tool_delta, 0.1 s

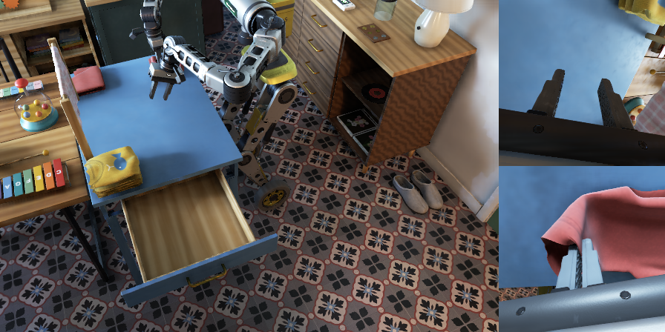R -385 1079 1524, 7 99 -15, -39 16 91, 4. L -328 988 1187, -39 91 -16, -83 -42 -36, 42. Base. Camera 1949, 0 76 65, 100 0 0

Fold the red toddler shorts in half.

R500517485507500500498 L500500500500500500500 B500500500
